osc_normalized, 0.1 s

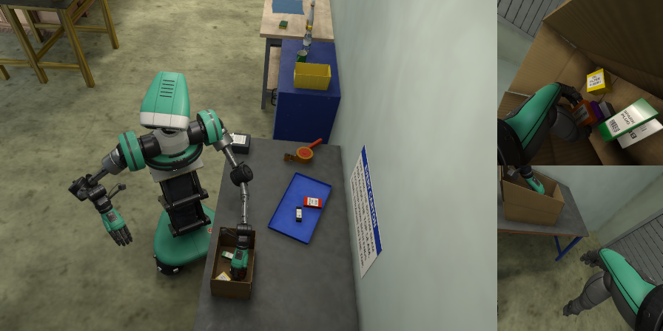R 379 -350 1079, 0 0 -100, 97 26 0, 96, tips 15 -10 123, 21 104 124, 4 104 126, -12 105 122, -28 103 103. L 666 89 854, 13 13 -98, -69 72 0, 46, tips 15 -15 124, 24 -76 125, 6 -76 125, -10 -43 56, -22 -42 51. Base. Camera 1302 -220 2457, -58 30 -76, 43 90 3

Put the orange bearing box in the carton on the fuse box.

[0.000, 0.000, 0.000, 0.000, 0.000, 0.000, -1.00, 0.000, 0.000, 0.000, 0.000, 0.000, 0.000, 0.000, 0.000, 0.000, 0.000, 0.000, 0.000, 0.000, 0.000, 0.000, 0.000, 0.000, 0.000, 0.000, 0.000, 0.000, -0.04, 0.000, 0.017, 0.000, -0.001, -0.016, 0.000, 0.000, -0.018, 0.001, 0.000, 0.000, 0.000, 0.000, 0.000, 0.000, 0.000, 0.000, 0.000]
